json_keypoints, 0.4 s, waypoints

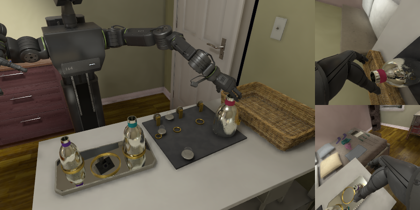R 443 -267 376, 55 57 -61, 44 -82 -37, 81, tips 13 -10 103, 18 89 104, 3 90 105, -11 90 102, -24 88 86. L 687 485 230, -16 60 -79, -97 -26 0, 79, tips 13 6 104, 20 -85 106, 5 -85 106, -8 -34 55, -18 -33 50. Base. Camera 1203 -150 673, -73 41 -55, 49 87 0
{"right": {"points": [377.0, -335.6, 448.7, 421.0, -225.9, 394.4, 465.7, -308.1, 357.5], "thumb": [12.6, -10.4, 103.3], "index": [17.7, 89.0, 104.3], "middle": [3.3, 89.6, 105.3], "ring": [-10.5, 89.9, 102.2], "little": [-23.6, 87.9, 85.8]}, "left": {"points": [706.6, 413.9, 324.1, 639.4, 472.5, 229.8, 734.6, 498.1, 229.4], "thumb": [12.8, 6.4, 104.4], "index": [19.5, -84.6, 105.6], "middle": [4.9, -84.9, 105.6], "ring": [-8.5, -34.1, 55.4], "little": [-18.0, -33.1, 49.9]}, "base": [0.0, 0.0, 0.000]}

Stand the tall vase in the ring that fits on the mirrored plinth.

{"right": {"points": [377.1, -335.5, 448.9, 421.0, -225.8, 394.4, 465.6, -308.1, 357.6]}, "left": {"points": [700.7, 433.2, 300.6, 643.8, 494.0, 205.7, 719.6, 514.4, 205.8], "thumb": [12.8, -4.0, 104.5], "index": [19.5, -76.5, 105.8], "middle": [4.9, -77.2, 105.6], "ring": [-8.0, -34.6, 55.1], "little": [-17.4, -33.1, 49.2]}, "base": [0.1, 0.0, 0.000]}
